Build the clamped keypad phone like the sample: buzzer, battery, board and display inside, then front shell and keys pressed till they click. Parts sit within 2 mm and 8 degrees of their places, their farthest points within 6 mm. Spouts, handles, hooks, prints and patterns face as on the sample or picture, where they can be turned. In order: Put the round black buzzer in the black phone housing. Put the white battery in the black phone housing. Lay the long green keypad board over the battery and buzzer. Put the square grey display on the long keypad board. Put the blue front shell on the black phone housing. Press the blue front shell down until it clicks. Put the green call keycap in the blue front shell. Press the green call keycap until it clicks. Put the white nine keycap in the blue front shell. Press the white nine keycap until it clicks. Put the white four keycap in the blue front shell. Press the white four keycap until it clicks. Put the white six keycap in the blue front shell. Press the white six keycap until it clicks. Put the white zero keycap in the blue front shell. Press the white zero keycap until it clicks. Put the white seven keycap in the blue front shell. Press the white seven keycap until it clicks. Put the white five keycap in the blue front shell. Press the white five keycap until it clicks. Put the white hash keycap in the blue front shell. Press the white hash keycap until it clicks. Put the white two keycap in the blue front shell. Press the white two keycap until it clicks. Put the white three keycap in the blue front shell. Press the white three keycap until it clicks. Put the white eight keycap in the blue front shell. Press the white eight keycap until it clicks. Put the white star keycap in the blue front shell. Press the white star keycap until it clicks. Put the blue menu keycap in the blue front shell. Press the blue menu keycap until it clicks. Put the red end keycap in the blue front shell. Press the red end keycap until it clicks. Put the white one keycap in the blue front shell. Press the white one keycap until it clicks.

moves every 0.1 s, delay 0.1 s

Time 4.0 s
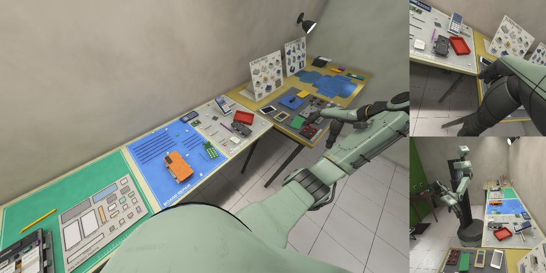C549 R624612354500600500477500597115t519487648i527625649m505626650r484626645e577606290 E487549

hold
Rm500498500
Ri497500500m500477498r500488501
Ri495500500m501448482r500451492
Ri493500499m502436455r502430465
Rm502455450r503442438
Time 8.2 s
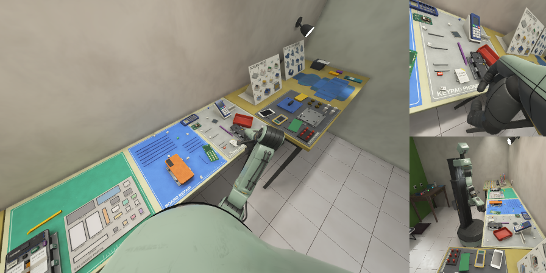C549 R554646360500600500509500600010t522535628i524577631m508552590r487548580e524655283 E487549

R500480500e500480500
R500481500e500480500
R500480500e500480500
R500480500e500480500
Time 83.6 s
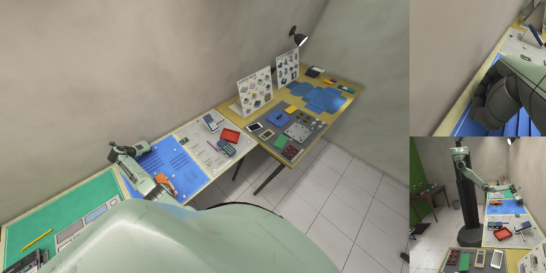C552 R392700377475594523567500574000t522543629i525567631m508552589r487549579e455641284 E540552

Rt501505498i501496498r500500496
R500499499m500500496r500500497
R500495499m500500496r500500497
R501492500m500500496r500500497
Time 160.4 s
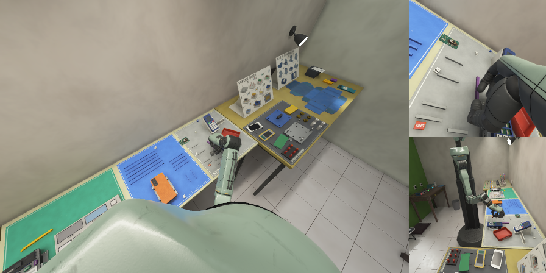C552 R508689374499600504461496592008t522537629i524576631m508553589r487548579e511662267 E540552

R455509497498506500500
R462510497498505500500
R470511498499504500500
R479510499499503500500
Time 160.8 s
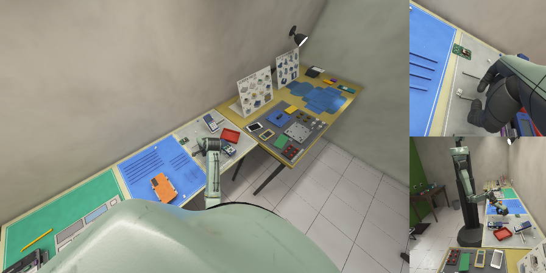C552 R490694373500600500470500595008t522537629i524576631m508553589r487548579e507663264 E540552

R488509499
R495506499
hold
R500500500
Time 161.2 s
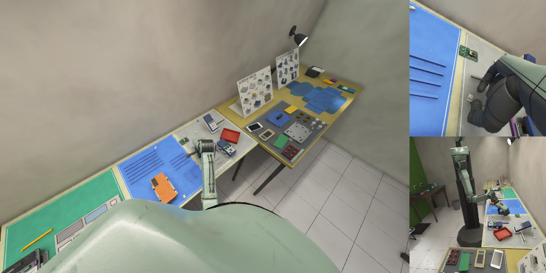C552 R487695373500600500470500595008t522537629i524576631m508553589r487548579e506663263 E540552

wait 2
R498503500
R496506499
R495506498
R495506498
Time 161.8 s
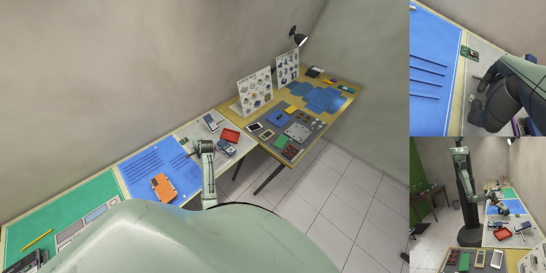C552 R486697372500600500470500595008t522537629i524576631m508553589r487548579e505664262 E540552

R497506499
R499505500
hold
hold
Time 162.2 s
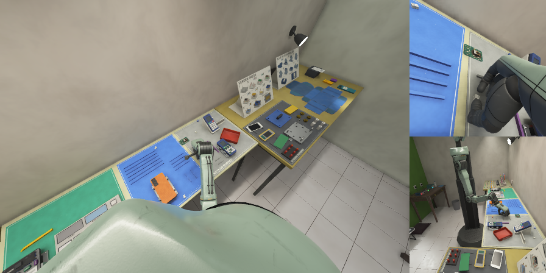C552 R485699372500600500470500595008t522537629i524576631m508553589r487548579e505664262 E540552

Ri500498500
R500500500t500498500i500499500
R500501500t500501499i500497499m500500499r500500499
Rt500500499i500499500m500500501r500500501
hold
Rt500502499i500498499m500500499r500501499
Rt500501501i500499500m499500500r500501500
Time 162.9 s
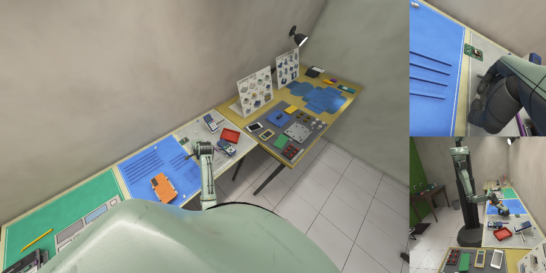C552 R485700372500600500470500595005t522538628i524573630m508552589r486549579e505664262 E540552

Rt500504501i500496500
Rt500504501i500496501m500500501r500500501
Rt500504500i501495500
Rt500504500i501495500
Rt500501499i500498499r500500499
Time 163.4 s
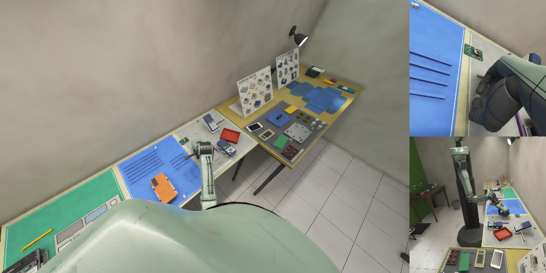C552 R485699372500600500470500595001t522541630i524570632m508552589r487549580e505664262 E540552

Rt500503497i500496497m500500497r500500497
Ri501496497m500500496r500500496
Rt501506497i501495497
Rt501506498i501495498m500500496r500500497
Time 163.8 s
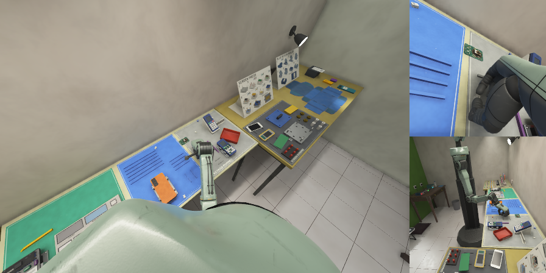C552 R485700372500600500470500595002t522540628i524569631m508553586r487549576e505664261 E540552

R500499500m500500496r500500497
R501496500m500500496r500500497
R501493500m500500496r500501497
R505492501500503500500
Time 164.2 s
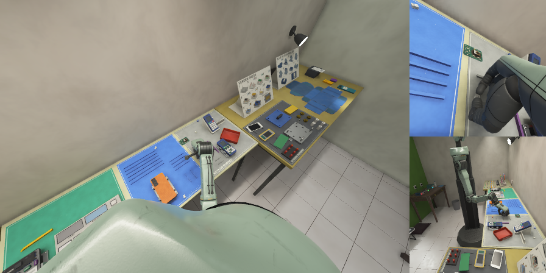C552 R485698372500600500470500595002t522540629i524569631m508553581r487549572e505664262 E540552

R510491502500507500500m500500496r500501497
R516490502500512500500
R522490502500516500500m500501497r500501497
R525491503500517500500
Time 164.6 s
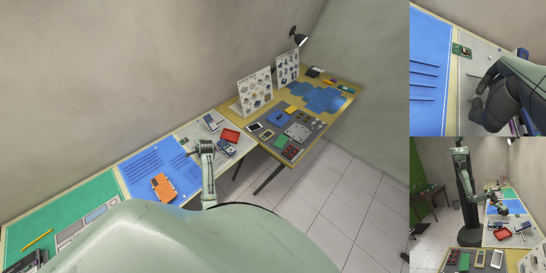C552 R492694373500600500487500599002t522540629i524569631m508553577r486550569e506664262 E540552

R526492503500518500500
R525493503500518500500
R525494503500518499500
R526493503500518499500
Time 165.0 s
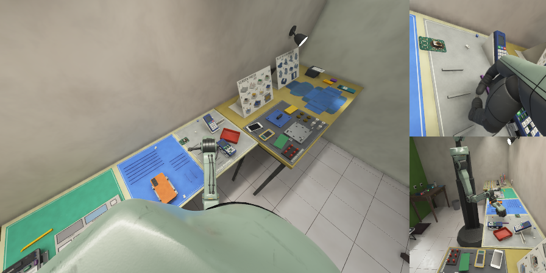C552 R503691374500600500514500599002t522541629i524569631m508554576r486551568e506663263 E540552

R525493503500518500500
R525494503500518500500
R525495503499518499500
R526494503499518499500
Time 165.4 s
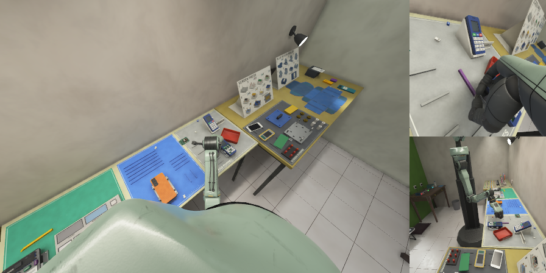C552 R515688376499600500541500591002t522540629i524569631m508554576r486551568e507663266 E540552

R526493503500518499500
R525494503500518499500
R525494503500518500500
R525497503500518500500
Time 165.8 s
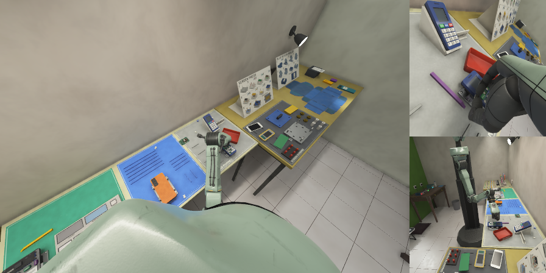C552 R526685377499600500565500576002t522540629i524569631m508554576r486551568e508661272 E540552

R525501503500518499500
R522505502499516499500
R519507502499514500500
R513507502500509500500
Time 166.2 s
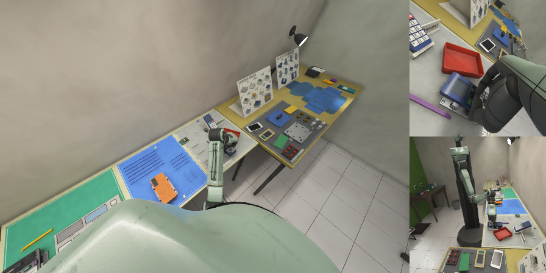C552 R536687378499600500582501558002t522541629i524569631m508554576r486551568e509659277 E540552

R506506501500504499500
R502503500
hold
hold
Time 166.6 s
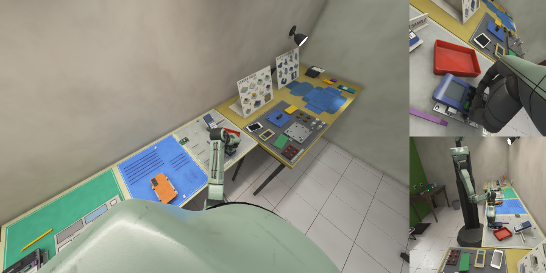C552 R538689378500600500584500555002t522541629i524569631m508554576r486551568e509659277 E540552

R500501499506500504500
R501501499511499507500
R502501498513498508500
R502501498513498508500
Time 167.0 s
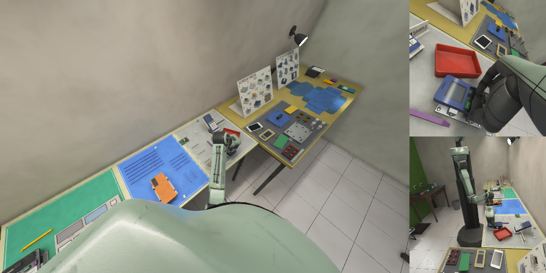C552 R538689379491599512583500556002t522541629i524569631m508554576r486551568e510661270 E540552

R501502498513499508500
R500502499512499508500
R501503499508499505500
R501503499
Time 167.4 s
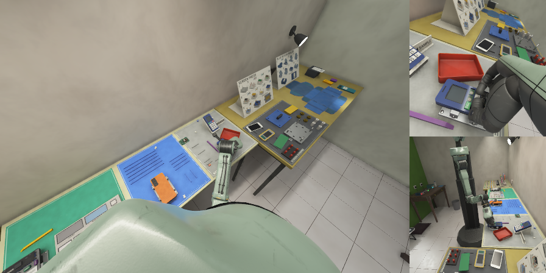C552 R538690379481594528582500557002t522541629i524569631m508554576r486551568e511664261 E540552

R500503500
R500503500
R500503500
hold
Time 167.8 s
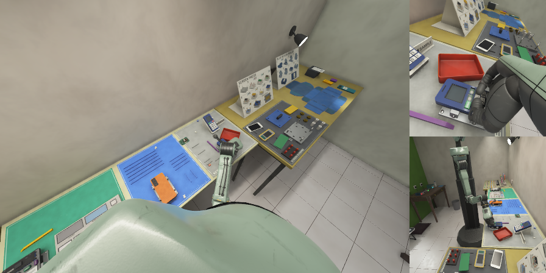C552 R538690379481594529582499557002t522540629i525569631m508554576r486551568e511664261 E540552

hold
hold
Rt500504499i500496498
Rt500501499i500499499
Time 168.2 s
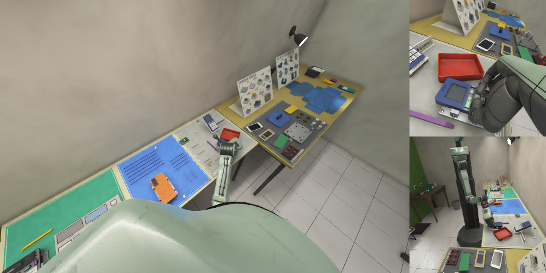C552 R538691379481594528582499557002t522540629i524569631m508554576r486551568e511664261 E540552

Rt500499500i500501500
hold
Rt500499500i500502500
Rt500498500i500504500m500499505r500499504
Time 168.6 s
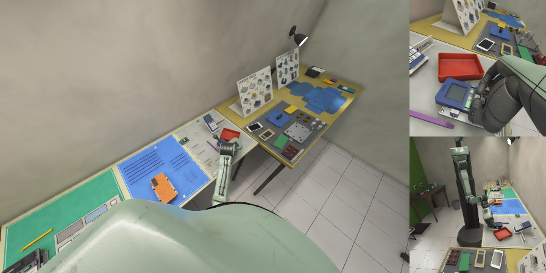C552 R538691379481594528582500557004t522539629i524570631m508554576r486551568e511664261 E540552

Rt500499500m500498508r500498507
Rm500498509r500497508
R500499500499500499500m500500507r500499507
R500497501496501496500m500501505
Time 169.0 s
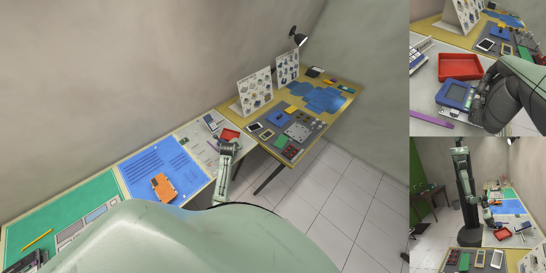C552 R538691379481594528582499557005t522538629i524574631m508551586r487548577e511664261 E540552

R500495502493502492500t500501500m500501504r500500503
R501496504491502489500
R503499505490502487500r500500501
R504499505489502487500
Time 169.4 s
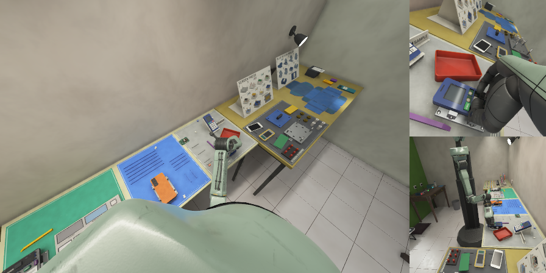C552 R539690380497599516583493555005t522539629i524574631m508552590r487548580e510662268 E540552

R504500504489502488500
R503503502493502492500
R501507501
R500515500
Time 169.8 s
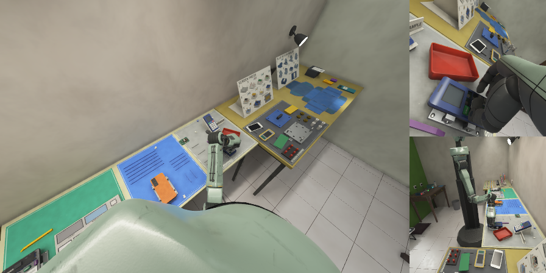C552 R541690380509599506584489554003t522541628i524574631m508552590r487548580e509660274 E540552

R500523499t500498501
R500522499t500496504
Rt501495506
Rt501494507i499499500
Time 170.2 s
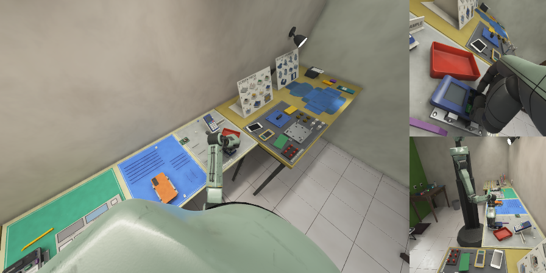C552 R541692382509599507584488554002t521543623i524574630m508552590r487548580e509660275 E540552

Rt501493508
Rt501492509
Rt502491510
R502514499
R502508499t502489511i500499501
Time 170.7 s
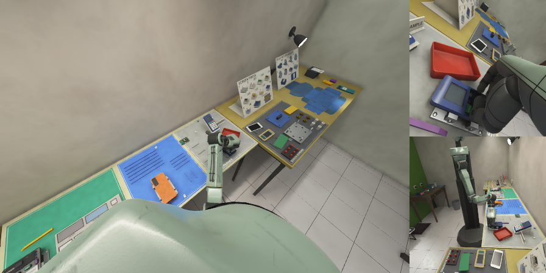C552 R541691382509599507583489554001t522543625i524574630m508552590r487548580e509660275 E540552

R499497500t502489510
R493487500499499500500t502486509i500502500
R477483500500496500500t501487506
R462483500500494500500t499498499
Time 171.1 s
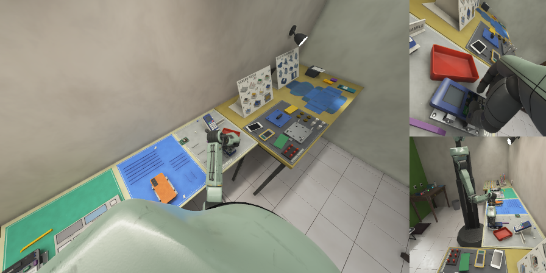C552 R536686380508600506582490556015t524530635i524575631m508552590r487548580e507660275 E540552

R452491500500494500500t499506495
R448500502499493501500t499508494
R446504502499492502500t499505496
R446504502499492502500
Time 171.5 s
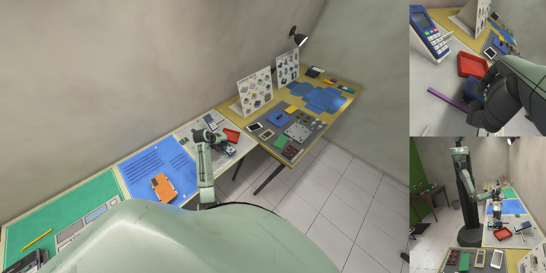C552 R514685381507600506576491565009t523536630i524575631m508552590r487548580e502660274 E540552

R446504501499493502500
R446503501499493502500
R447504502499492502500
R446504502499492502500
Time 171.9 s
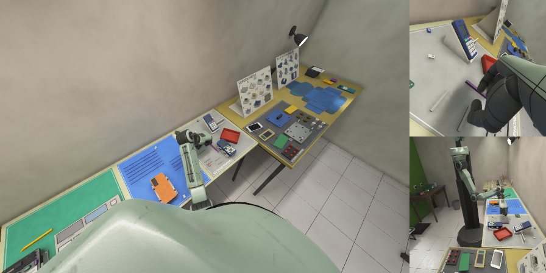C552 R490686381505600505568493573008t522537629i524575631m508552590r487548580e495659276 E540552

R446503502499492501500
R447503501499492501500
R447503502499492502500
R446504502499493502500
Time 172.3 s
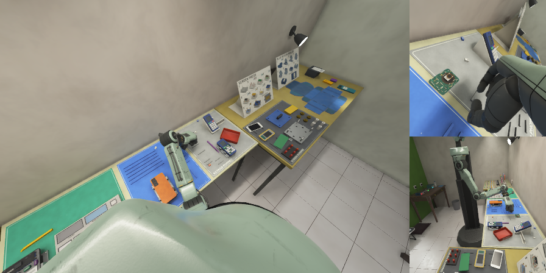C552 R466688382503600504559495581008t522537629i524575631m508552590r487548580e488656279 E540552

R446503502499493502500
R447503501498492501500
R447503501499492501500
R447503501499492502500
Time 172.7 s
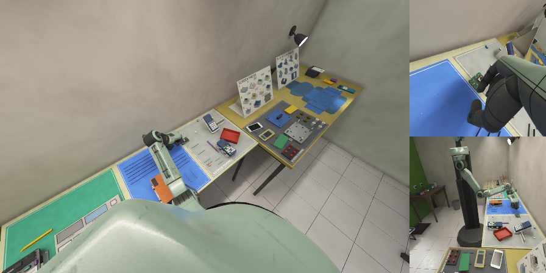C552 R442690382502600502550497587008t522537629i524575631m508552590r487548580e477652284 E540552

R449504502499493502500
R452504502499494501500
R460507501499494501500
R470510501500495501500
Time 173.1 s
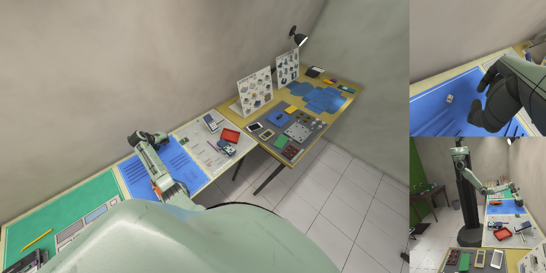C552 R421692383501600500541500591008t522537629i524575631m508552590r487548580e467645288 E540552

R482510500500497501500
R490508500
hold
R500501500
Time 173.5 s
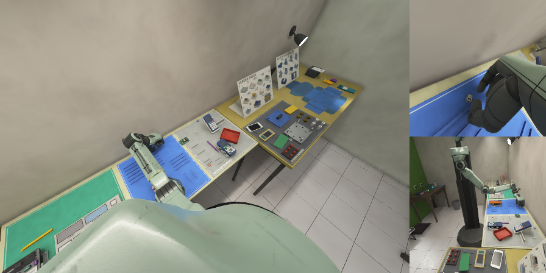C552 R415696383501600500538500592008t522537629i524575631m508552590r487548580e464643289 E540552

hold
hold
R498502501
R496505502500499500500
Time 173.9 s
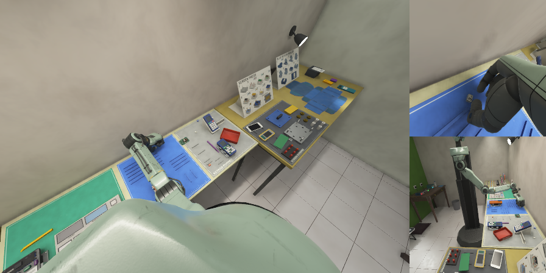C552 R415696383500600500538500592008t522537629i524575631m508552590r487548580e464643289 E540552

R495506502
R496506502
R498505501
R499505500
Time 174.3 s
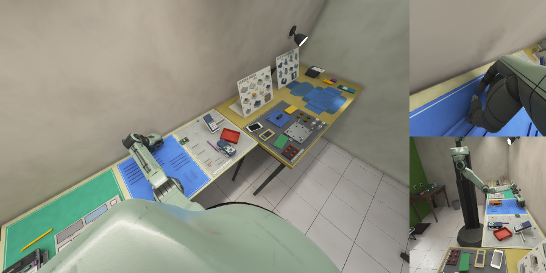C552 R413698384500600500538500593008t522537629i524575631m508552590r487548580e463642290 E540552

R500503500
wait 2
Rt500501500i500498500
Rt500499499i500499499
R500501500t500502498i500496498m500500497r500500498
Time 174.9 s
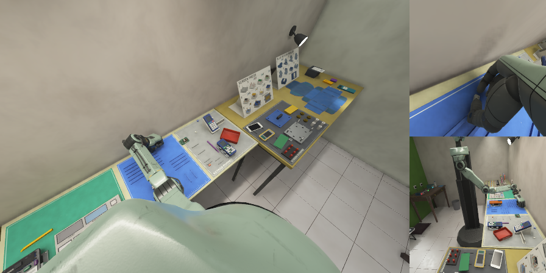C552 R413699384500600500538500593007t522537629i524574630m508552590r487548580e463642290 E540552

Rt500501500i500499500m499500500r500501500
Rt501500500r500500501
Rt500502500i500498500m500500499r500500498
Rt500502500i500498500m500500501r500499500
Rt499504500i500496500
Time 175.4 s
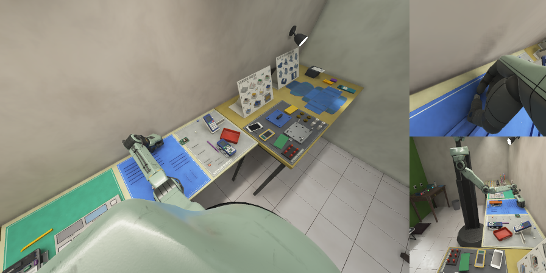C552 R413700384500600500538500593003t522539628i524572630m508552589r487548579e463642290 E540552

Rt500504501i501496501r500500502
Rt500504500i501495500
Rt500500499i500499499
Rt500502498i500497498m500500497r500500498
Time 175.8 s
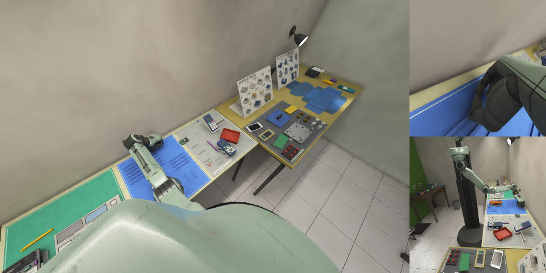C552 R413699384500600500538500593001t522541629i525570631m508552590r487548580e463642290 E540552

Rt501504497i501497497m500500496r500500496
Rt501504498i501497498
Rt501505498i501495498m500500496r500500496
Rm500500496r500500497
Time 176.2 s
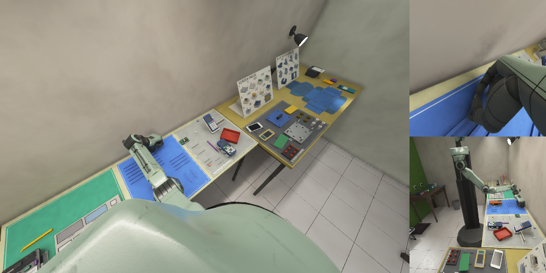C552 R413700384500600500538500593001t522541628i525570631m508552585r487548576e463642290 E540552

R501497499m500500496r500500497
R501494499m500500496r500501497
R504492500
R510490500500501500500m501500496r500501497
